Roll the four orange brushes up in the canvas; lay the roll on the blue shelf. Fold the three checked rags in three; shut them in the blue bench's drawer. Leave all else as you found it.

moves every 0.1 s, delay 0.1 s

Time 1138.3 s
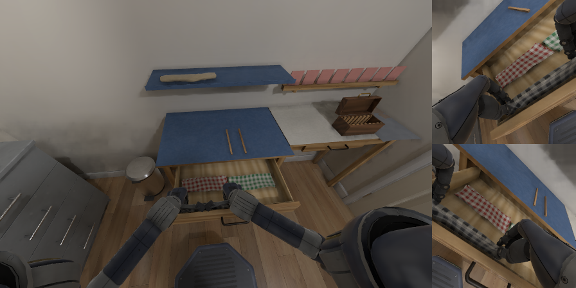C549 R512661310500599490487510599000t516539625i524551626m503547626r490543556l478542551e584624254 L464661305502600491506491401001t514464626i523449626m506447627r490457556l478458551e417626223 E494549

hold
hold
hold
R500502499499500500500 L500502499499500500500
R500504500 L500504499
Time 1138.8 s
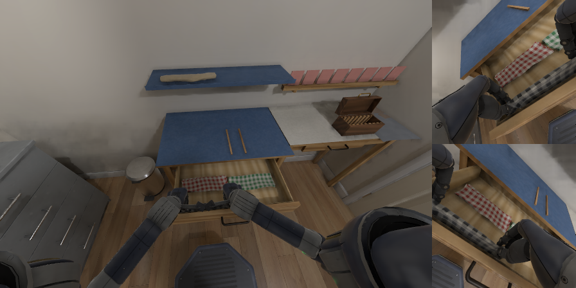C549 R512662310500599489487511598000t516539625i524551626m503547626r490543556l478542551e585624254 L464662305502599490506490401001t514464626i523449626m506447627r490457556l478458551e417626224 E494549

R500506501499500499500 L499506501499500500500
R500508502498500499500 L499508502498500500500
R499509506496500500500 L499509506496500499500
R499508509495500500500 L499508509495500499500
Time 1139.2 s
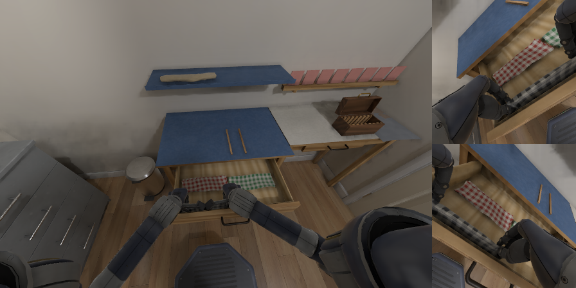C549 R511666312501599485487515598000t516539625i524551626m503547626r490543556l478542551e582625254 L464666307502599486506486401001t514464626i523449626m506447627r490457556l478458551e420627225 E494549

R499507510495500499500 L499507510495500500500
R499507510495500499500 L499508510495500500500
R499508510496500500500 L499508510496500500500
R499508510496500500500e479507495 L499508509496500500500
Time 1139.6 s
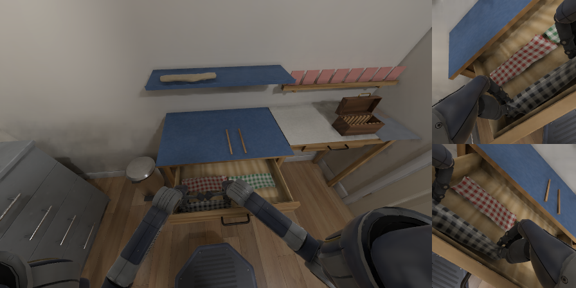C549 R511669316501597477487523597000t516539625i524551626m503547626r490543556l478542551e574629253 L463669311503598478506478403001t514464626i523449626m506447627r490457556l478458551e430631228 E494549

R499507510496500500500e474508493 L499508509496500499500
R499508509496500499500 L499508509496500499500
R500509508496500499500e477505498 L498509509496500500500
R500510507496500500500e486503503 L499509508496500500500
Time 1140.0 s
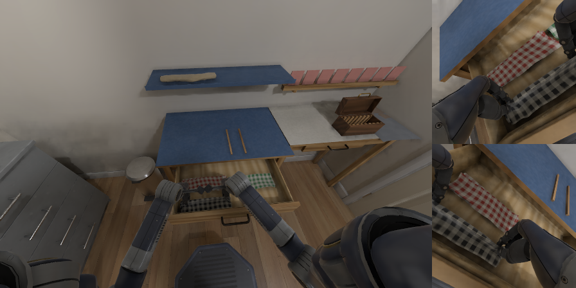C549 R511673320502596471487529595000t516539625i524551626m503547626r490543556l478542551e564631251 L463673315504596472506472404001t514464626i523449626m506447627r490457556l478458551e437632231 E494549

R500511506497500500500e497500510 L500509507496500500500
R499509505497500499500e506498515 L499508505497500500500
R500505504e506498513 L500506503498500500500
R500503502 L500504501
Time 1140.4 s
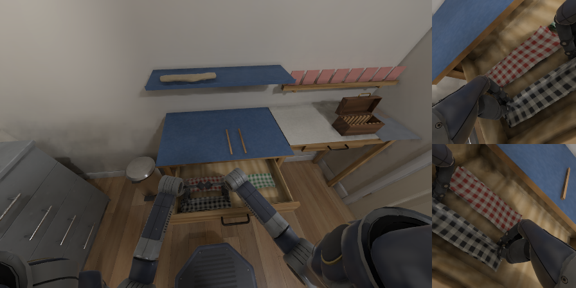C549 R510677322503594466487534593000t516539625i524551626m503547626r490543556l478542551e562631255 L463677318504594467506467406001t514464626i523449626m506447627r490457556l478458551e445633234 E494549

L499501500
hold
Lt502483495i499506498m500509496
Lt501487496i499504498m500507497
L500500499r500500501
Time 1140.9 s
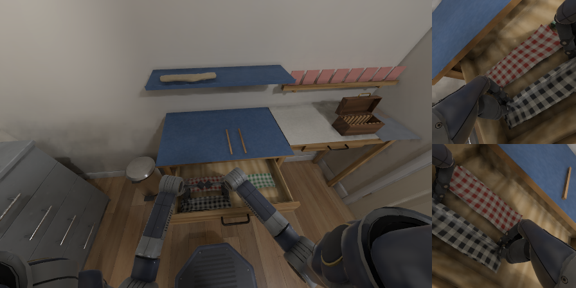C549 R510677323503594466487534593000t516539625i524551626m503547626r490543556l478542551e563631256 L463677318504594466506466406002t515465626i524449626m507447627r490457556l478458551e446633235 E494549

Ll501500501
Lr500501501
R500500499t501518493m502492495
R500501499504500501500t500511496i499496498m503498497r499499502l500499501 L499499499504500500500t501492498i500500499m499502498r500501502l501501502
R496497503509500502500t499498498i500507500m503510499r500498506l501498505e468506464 L499499500509500501500t500502498i500491500m500493498r500503504l500501503
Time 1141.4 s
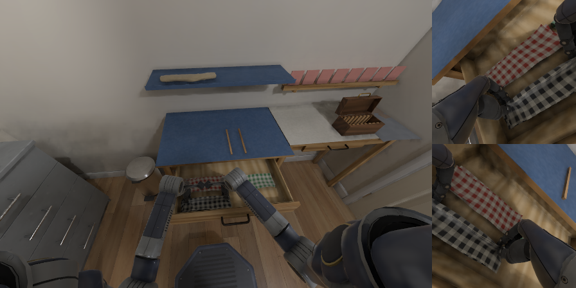C549 R510678323502595468487532594000t516539625i524551626m505549626r490542556l478542551e561632253 L463677318504595469506469405002t515464626i524448625m507446627r490458557l479458552e444633234 E494549

R496496502512500502500t499488499i500514500m501513498l500499506e446502450 L499499500511500501500t500509499i500486501m500486499r500501505l500501505
R500501498513500501500t498486500i500515499m500517499l501498507e445495446 L499499500513500501500t500511499i500486500m500487499r500501503l500501504
R502502499514500500500i499511499r500500502l500499504 L499499502515500501500t500508500i500492500r500500502l500501503e462493489
R502501503515500500500t500496501i499504500m500506501r500500502 L500500504515499501500t500503500m500498500r500500502l499501503
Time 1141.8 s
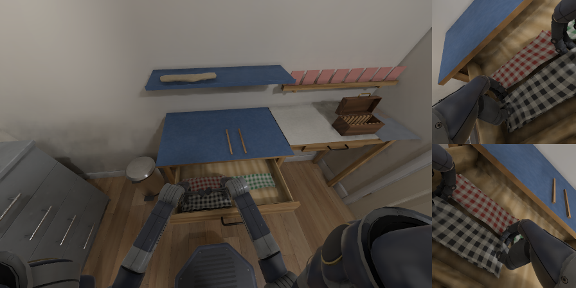C549 R510677325500599487486513598025t515527624i524567625m506566625r490541562l479539558e540630232 L463677320501599488506488401026t515473624i524433625m507432625r490460562l479460557e430631229 E494549

R501500506514500501500r500500502l500500501 L500499507514499501500l499501504
R500499507512500501500r500500502 L499499508512500500500r500500502l500501505
R499499508510501501500r500500502 L499499508510500500500r500500502
R499498507507501501500 L500497506507500501500l500500501
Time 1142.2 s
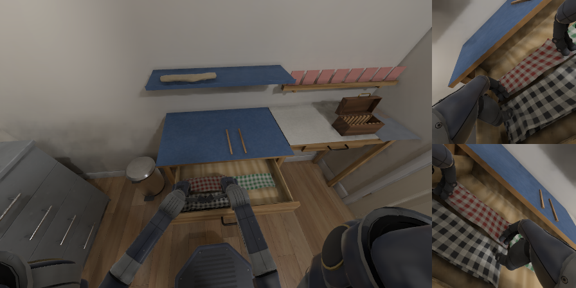C549 R510677329499600505486495599027t515526625i523567626m506567625r490541565l478539559e535627225 L462677324500600506507506400027t515474624i524432626m507433626r490460565l479462562e423629227 E494549

R500495505505500500500r500500501 L500495505505500501500
R500490503504500500500 L500490503504500500500l501500499
R500485501503500501500 L500485501503500500500l501500498
R500478498503500501500 L501478498502500500500
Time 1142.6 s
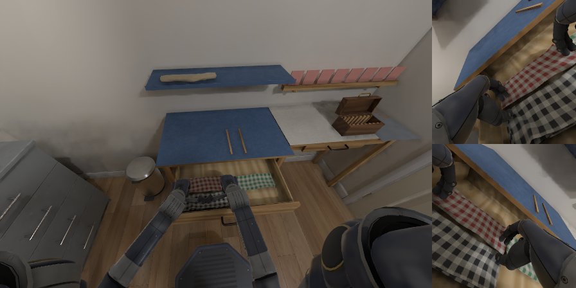C549 R510673331498599512487488598027t515526625i523567626m506567625r490541566l478539559e535627224 L462673326500599512507512401027t515474624i524432626m507433626r490459566l479461561e422628226 E494549

R501472495 L501472496502500500500
R501467493503500500500 L501467494503500500500e492497499
R501464492504500500500 L501465492504500501500
R501467492504500500500e505498492 L501466491505500501500
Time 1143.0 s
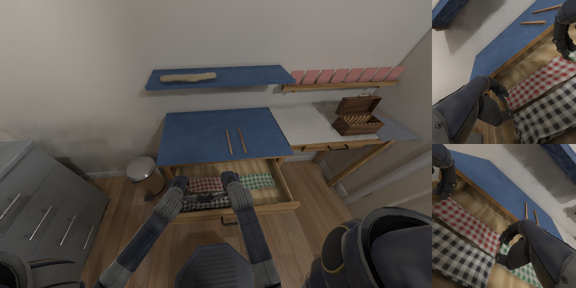C549 R510659328498599517487483598027t515526625i523567626m506567625r490541566l478539559e533625220 L462659324499599517507517402027t515474624i524432626m507433626r490459566l479461560e420627226 E494549

R501471492504500501500e506499493 L501471492504500500500
R501478494504500500500 L502479494503500500500
R501486496503500500500 L501486496502500501500
L500493498501500501500
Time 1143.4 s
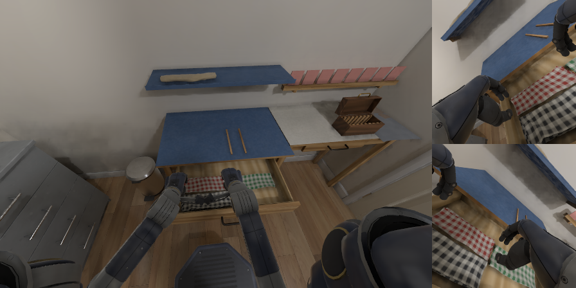C549 R510649326497597522487478597027t515526625i523567626m506567625r490541566l478539559e535624217 L462649322499598522507522403027t515474624i524432626m507433626r490459566l479461560e418626225 E494549

R501499499
hold
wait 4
L501499500
hold
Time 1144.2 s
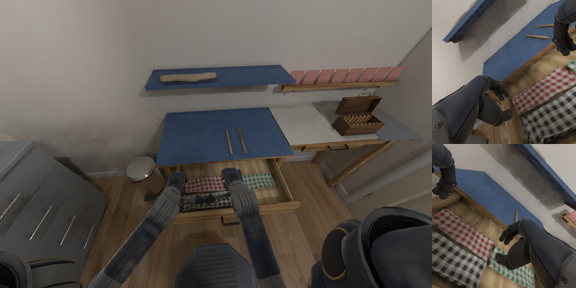C549 R510649326497597522487478597027t515526625i523567626m506567625r490541566l478539559e535624217 L462649322498597522506522403027t515474624i524432626m507433626r490459566l479461560e418627225 E494549

hold
hold
R502499498t500506500i500494500m500495500
R506499497501500499500
R511500494502500499500t500506500i500494500m500495500e503494488
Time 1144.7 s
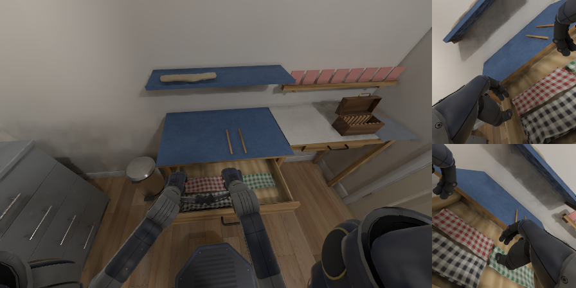C549 R511649326497597522487477597021t515529625i523564626m506565625r490541566l478539559e535623216 L463648322498597522506522403027t515474624i524432626m507433626r490459566l479461560e418627225 E494549

R515500491503500500500t500506500i500494500m500495500e504491482
R520500487504500501500t500505500i500494500m500495500
R525500485506501501500t500506500i500494500m500495500
R527501483507501501500t500506500i500494500m500495500
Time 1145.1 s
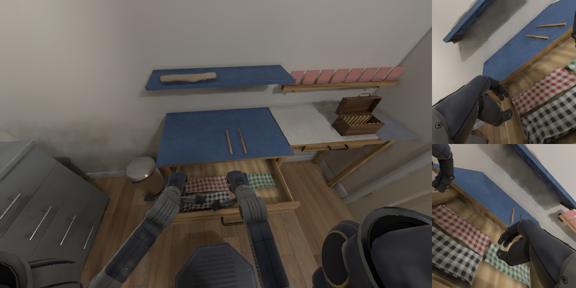C549 R518649322497596528487472595007t515536625i523557626m506559625r490541566l478539559e536617205 L463649322498597522506522403027t515474624i524432626m507433626r490459566l479461560e418627225 E494549

R527502482508501501500t500506500i500494500m500495500
R526502482508501501500t500505500m500495500
R525502482508501501500t500504499i500497499m500499499
R522502481509501501500t500509497i499495498m500497498r500500499l500500499
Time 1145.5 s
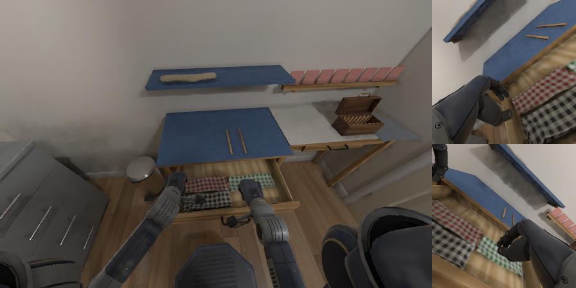C549 R530649315495592539489461591000t515541625i524552626m506553626r490541566l478539559e546607193 L463649322498597522506522403027t515474624i524432626m507433626r490459566l479461560e418627225 E494549

R520503481510501500500t501513495i498494497m500495497r500500497l501500497
R519505481511501501500t502517494i498492497m500493497
R518506480512501501500t502516494i498492497r500500497l501501497
R516507480512501501500r500500497l501500498
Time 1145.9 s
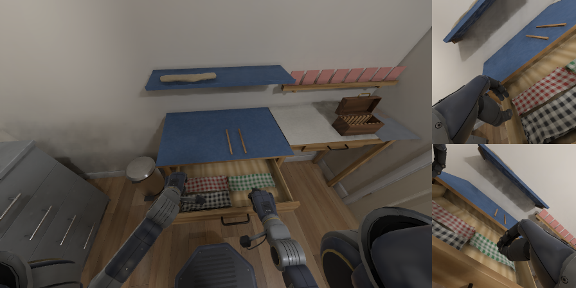C549 R538651307494584553490446584000t515545624i524551626m507552625r490541563l479539557e557596185 L463649322498597522506523403027t515474624i524432626m507433626r490459566l479461560e418627225 E494549

R514508481513501502500t501512495i497493497m499495497l500500498
R512509482513501502500r500500497l500500498
R511510484513500501500l500500498
R509512485513500501500t502514494i498492496m500494497r499501497l500501498
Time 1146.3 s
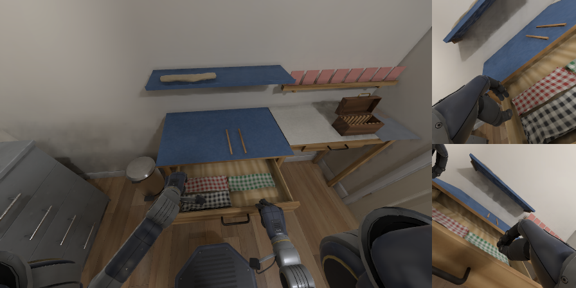C549 R544654300493574567493433574000t515545624i523551626m506552624r491540560l479539554e561592183 L462649322498597522506523403027t515474624i524432626m507433626r490459566l479461560e418627225 E494549

R506515486513500501500l500501498
R505518488513500501500i498492497
R504521489513500501500r500501499l500501499
R503524492513500501500l500501499
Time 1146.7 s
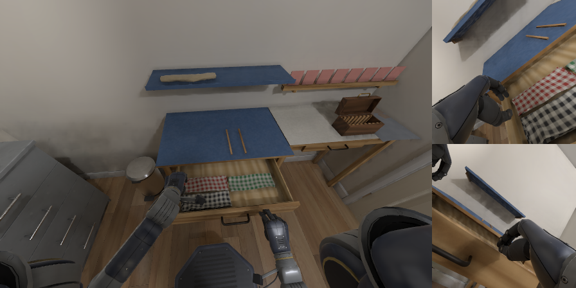C549 R547660294492559580494419558000t515545624i524551625m507552624r490541557l479540552e562596186 L462649322498597522506523403027t515474624i524432626m507433626r490459566l479461560e418627225 E494549

R501525495511500501500r500501499l500501499
R500526498509500501500r500501499
R500526500507500501500
R500523501505500501500
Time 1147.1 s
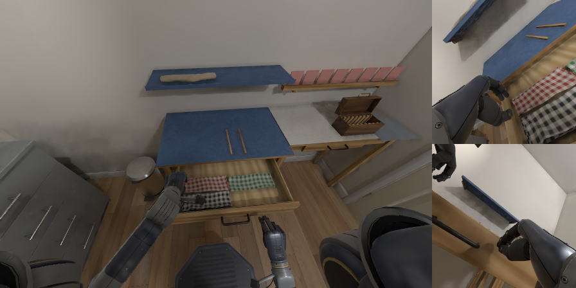C549 R548672292491542590495409542000t515545624i524551626m507552624r490542556l478542551e560612198 L462648322498597522506523403027t515474624i524432626m507433626r490459566l479461560e418627225 E494549

R500518501503500500500
R500513501502500500500
R500508501
hold
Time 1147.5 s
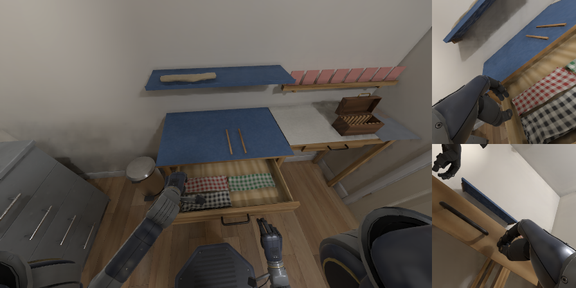C549 R548679292491537592496407537000t515545624i524551626m507552624r490543556l478542551e559617204 L463649322498597522506523403027t515474624i524432626m507433626r490459566l479461560e418627225 E494549

R500501499
hold
hold
R500500504
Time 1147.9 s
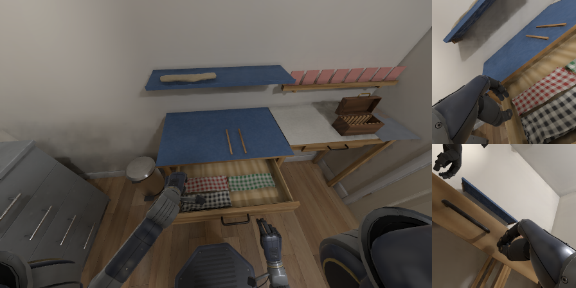C549 R548679292491538592496407537000t515545624i524551626m507552624r490543556l478542551e559617204 L463649322498597522506523403027t515474624i524432626m507433626r490459566l479461560e418627225 E494549

R499500508
R499499510
R499499510
R499500511
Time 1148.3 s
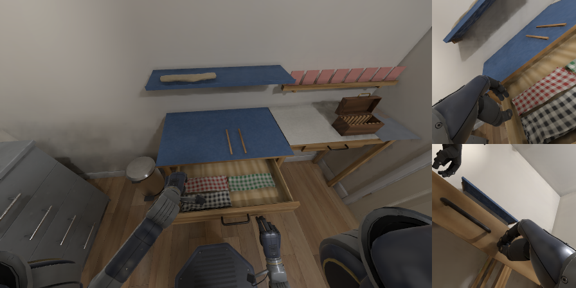C549 R547679296491538592496407538000t515545624i524551626m507552624r490543556l478542551e559618206 L462649322498597522506523403027t515474624i524432626m507433626r490459566l479461560e418627225 E494549

R499500512
R498500514
R498500518i498492497
R498500521
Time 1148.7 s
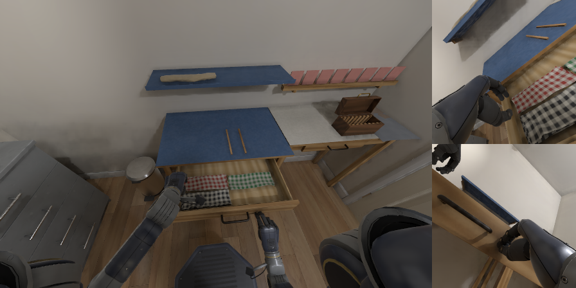C549 R547679300491538592496407538000t515545624i523550625m507552624r490543556l478542551e559620208 L462648322498597523506523403027t515474624i524432626m507433626r490459566l479461560e418627225 E494549

R498500523
R497500526
R497500528
R497500529
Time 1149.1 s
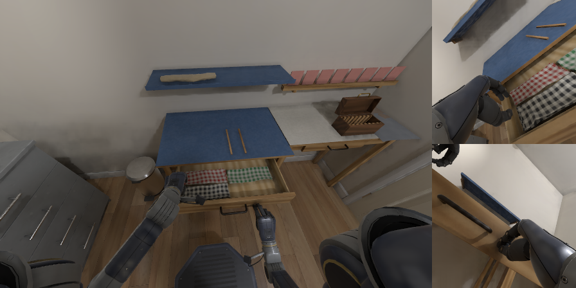C549 R546679312491538592496407537000t515545624i523550625m507552624r490543556l478542551e558623214 L462649322498597523506523403027t515474624i524432626m507433626r490459566l479461560e418627225 E494549

R497500529
R497500530
R497500530
R497500530
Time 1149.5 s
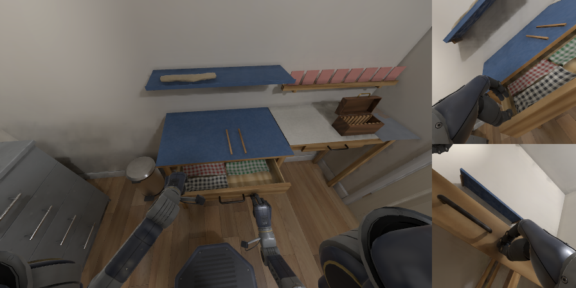C549 R545679323491538592496407538000t515545624i523550625m507552624r490543556l478542551e557626219 L462649322498597523506523403027t515474624i524432626m507433626r490459566l479461560e418627225 E494549

R497500530
R497500530
R497500530
R497500529
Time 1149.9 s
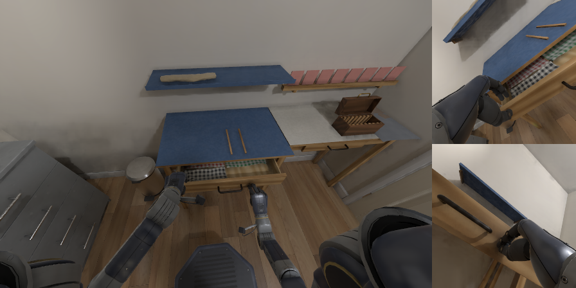C549 R543679337491538592496407537000t515545624i523550625m507552624r490543556l478542551e554630230 L463649322498597522506523403027t515474624i524432626m507433626r490459566l479461560e418627225 E494549

R497500528
R497500527
R497500525
R497500523
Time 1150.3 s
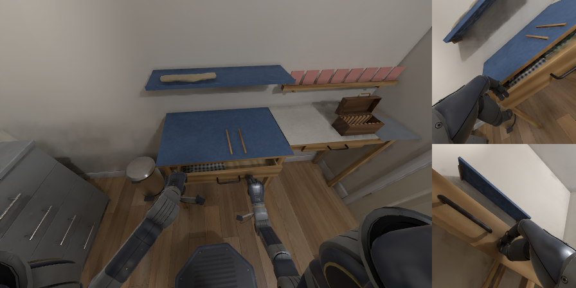C549 R542679349491538592496407537000t515545624i523550625m507552624r490543556l478542551e550632240 L462649322498597522506523403027t515474624i524432626m507433626r490459566l479461560e418627225 E494549

R498500522
R498500520
R498500517
R499499514
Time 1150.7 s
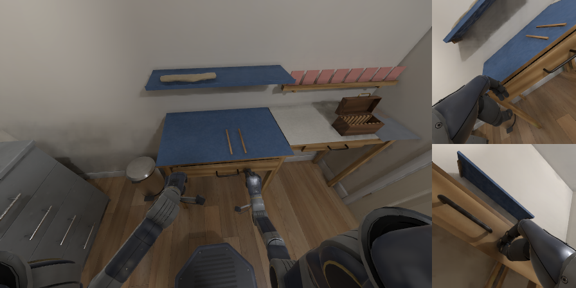C549 R541679359491538592496407538000t515545624i523550625m507552624r490543556l478542551e548633248 L463649322498597522506523403027t515474624i524432626m507433626r490459566l479461560e418627225 E494549

R499499513
R499499511
R499499509
R499500508
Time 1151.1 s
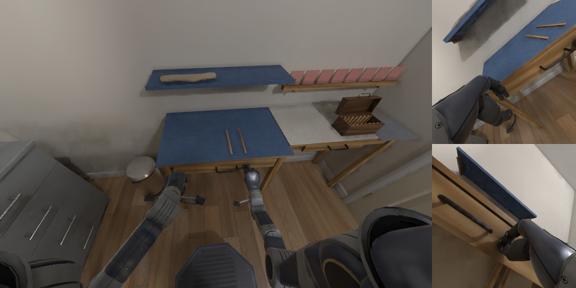C549 R541679364491538592496407538000t515545624i523550625m507552624r490543556l478542551e546633253 L463649322498597522506522403027t515474624i524432626m507433626r490459566l479461560e418627225 E494549

R499500507
R500499506
R500499505
R500500503
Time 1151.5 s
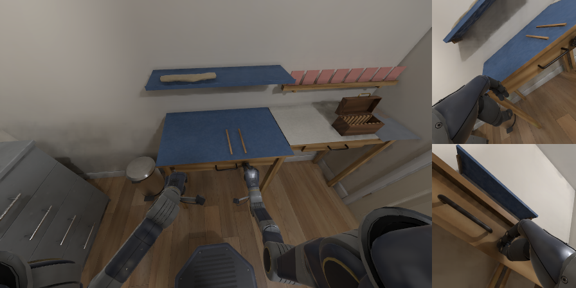C549 R540679367491538592496408538000t515545624i523550625m507552624r490543556l478542551e546632256 L463649322498597522506522403027t515474624i524432626m507433626r490459566l479461560e418627225 E494549

hold
hold
R500499501
R500499502
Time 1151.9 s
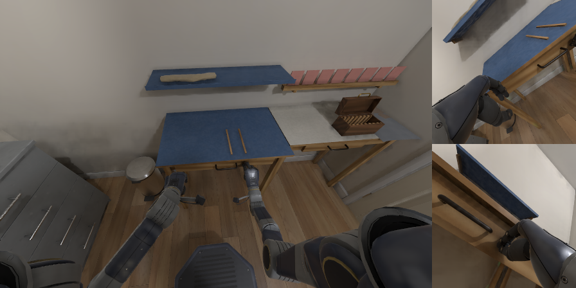C549 R540679367491538592496407538000t515545624i523550625m507552624r490543556l478542551e546632257 L463649322498597522506523403027t515474624i524432626m507433626r490459566l479461560e418627225 E494549

R500500502
R500500502
hold
R500500502
hold
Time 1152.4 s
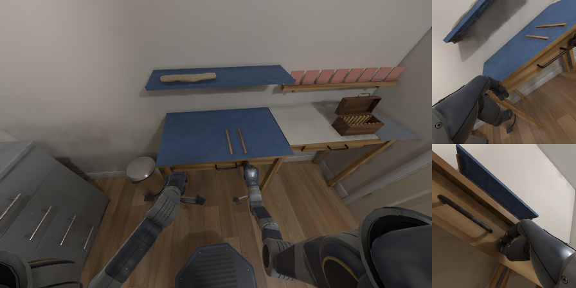C549 R540679368491538592496407538000t514544624i523549625m507552624r490543556l478542551e546632258 L463649322498597522506523403027t515474624i524432626m507433626r490459566l479461560e418627225 E494549

R500500502
hold
R500500504
R500500505
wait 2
R500501501i499495498m499495498 Lt500504500i500496500m500496500
R501501498t502502498i501506501m500505500r500499502l500499501 Lt500512500i500488500m500488500
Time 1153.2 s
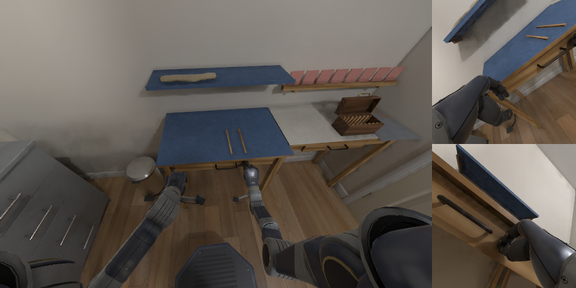C549 R540679368491538592496407538000t514544624i523548625m507551624r490543556l478542551e546632258 L463648322498597523506523403027t515474624i524432626m507432626r490459566l479461560e418627226 E494549

R501500490t501478502i503524503m500518502r500498506l501499503 Lt500520500i500480500m500480500
R502499482t501466502i501540501m502535501l501498507 Lt500522500i500478500m500478500
R503498475499500500500t500464501i500531500m499530501l500499504
R502497472t500478499i498518498m499519499r500500502
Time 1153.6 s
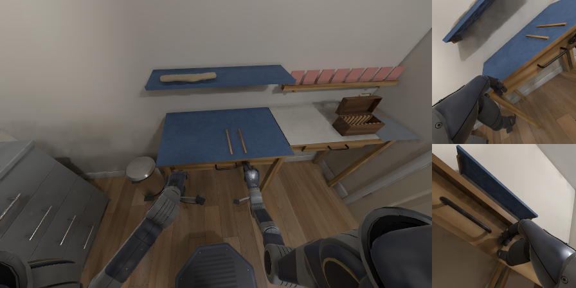C549 R541679362491538592496408538043t515520626i526579628m508578626r490541561l479540556e547633249 L463649322498597522506522403071t515496625i524409626m507410626r490459566l479461560e418627225 E494549

R502497472499500500500r500500502l500500502
R503498474498500500500t500496499i499502499r500500502
R502497475498500500500r500500502
R502496476498500500500r500500502l501500501
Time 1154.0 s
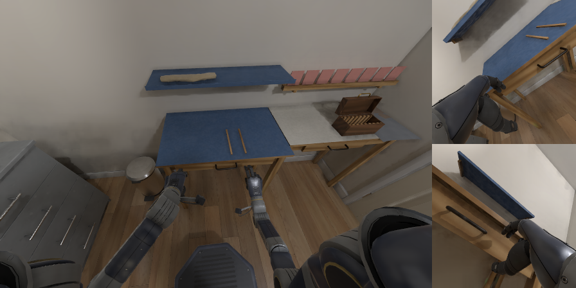C549 R542678351491541591496409541069t515505624i524589626m506589625r490541564l478540558e552632236 L463649322498597522506522403080t515501625i524406626m507406626r490459566l479461560e418627225 E494549

R502494477498500500500r500500502
R503493478497500499500l500500501
R502492479497500499500
R502490479497500500500e511490475
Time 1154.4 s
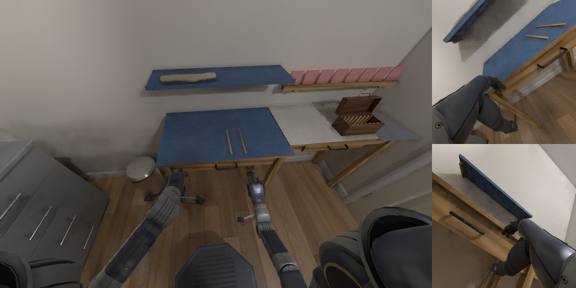C549 R543676341491545589495411545070t515505624i524589625m506589625r490541566l479540559e556628224 L463649322498597522506522403080t515501625i524406626m507406626r490459566l479461560e418627225 E494549

R502489480496500500500
R502488481496500499500
R502487482495500499500
R502487483495500500500
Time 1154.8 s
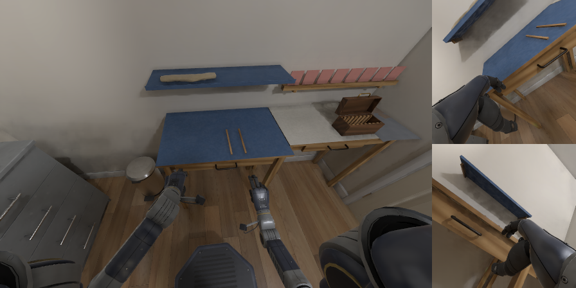C549 R544672333492550586495413550070t515505624i524589625m506589625r490541566l478540559e559624216 L462649322498597522506522403080t515501625i524406626m507406626r490459566l479461560e418627225 E494549

R502487486496500500500
R501489489497500500500
R500493492497500500500
R500495495
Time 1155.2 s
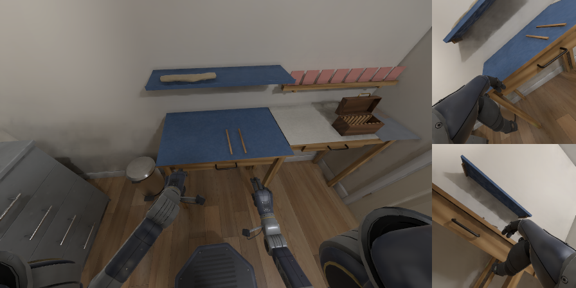C549 R544667327492557582494418556070t515504624i524589625m506589625r490541566l478540559e560618206 L463649322498597522506523403080t515501625i524406626m507406626r490459566l479461560e418627225 E494549

hold
hold
hold
hold
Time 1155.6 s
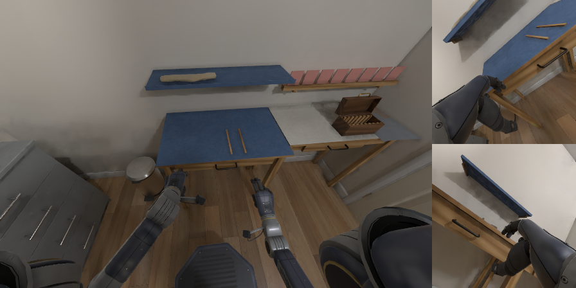C549 R544666326492557581494418557070t515504624i524589625m506589625r490541566l478540559e561618205 L463649322498597522506523403080t515501625i524406626m507406626r490459566l479461560e418627225 E494549

hold
hold
hold
hold
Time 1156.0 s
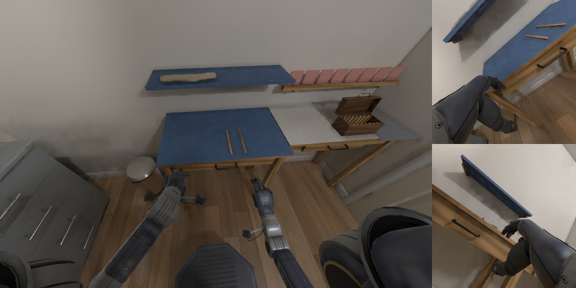C549 R544666326492557582494418557070t515504624i524589625m506589625r490541566l478540559e561618205 L463649322498597522506523403080t515501625i524406626m507406626r490459566l479461560e418627225 E494549

hold
hold
hold
hold
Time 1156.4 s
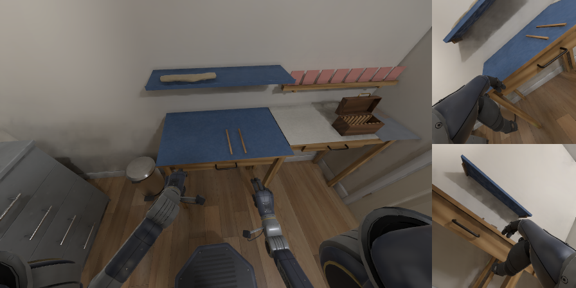C549 R544666326492557582494418557070t515504624i524589625m506589625r490541566l478540559e561618205 L462649322498597522506523403080t515501625i524406626m507406626r490459566l479461560e418627225 E494549

done
